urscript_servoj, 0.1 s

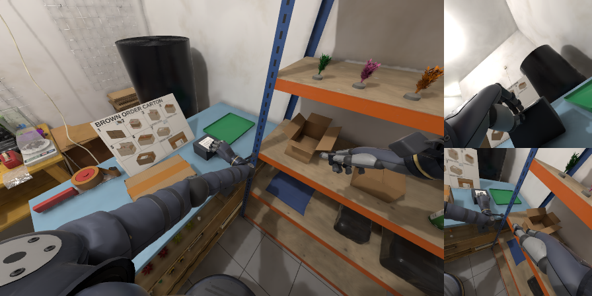R joints 78 67 -54 132 85 -84 52, 419 -200 1083, -13 14 -98, 96 26 -9, 0, tips 65 96 79, 23 80 105, 5 84 111, -13 78 106, -32 69 91. L joints 53 -5 -74 27 -38 -103 113, 680 234 855, 36 81 -47, -19 -42 -89, 4, tips 15 -39 124, 21 -58 126, 4 -58 126, -13 -55 123, -27 -53 110. Torso joints 681. Base. Head 17 43. Camera 129 24 1398, 70 22 -68, 30 -96 0
servoj([1.3630, 1.1724, -0.9436, 2.3030, 1.4758, -1.4669, 0.9017]) # right
rq_move(255) # right
set_thumb([0.065, 0.096, 0.079]) # right
set_index([0.023, 0.080, 0.105]) # right
set_middle([0.005, 0.084, 0.111]) # right
set_ring([-0.013, 0.078, 0.106]) # right
set_little([-0.032, 0.069, 0.091]) # right
servoj([0.9326, -0.0786, -1.2964, 0.4742, -0.6666, -1.7914, 1.9638]) # left
rq_move(245) # left
set_thumb([0.015, -0.039, 0.124]) # left
set_index([0.021, -0.058, 0.126]) # left
set_middle([0.004, -0.058, 0.126]) # left
set_ring([-0.013, -0.055, 0.123]) # left
set_little([-0.027, -0.053, 0.110]) # left
set_torso([0.681])
set_base([0.000, 0.000, 0.0000])
set_head([0.3002, 0.7494])

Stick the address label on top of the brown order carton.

servoj([1.3632, 1.1713, -0.9439, 2.3017, 1.4756, -1.4674, 0.9013]) # right
set_thumb([0.064, 0.095, 0.079]) # right
set_little([-0.032, 0.068, 0.092]) # right
servoj([0.9326, -0.0808, -1.2955, 0.4686, -0.6646, -1.7882, 1.9673]) # left
rq_move(255) # left
set_thumb([0.016, -0.047, 0.121]) # left
set_index([0.021, -0.053, 0.124]) # left
set_middle([0.004, -0.054, 0.124]) # left
set_ring([-0.012, -0.051, 0.121]) # left
set_little([-0.027, -0.054, 0.110]) # left
set_head([0.2985, 0.7493])
